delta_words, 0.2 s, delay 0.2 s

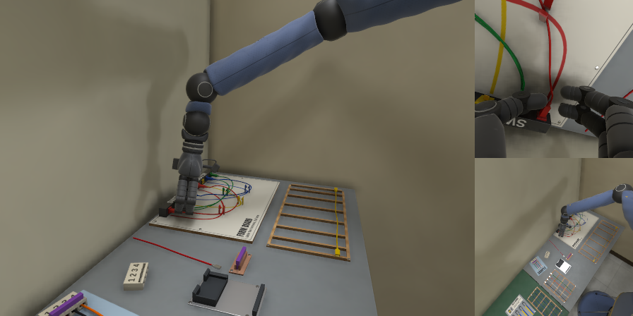R -142 418 881, -12 98 -17, 15 -15 -98, 17, tips 0 -21 158, 15 19 160, -15 18 160. Base. Camera 446, 1 27 96, 100 -4 0

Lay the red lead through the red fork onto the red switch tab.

R right 17 up 50 away 13 cw 2 open 1t500500502i500500500 B500500500
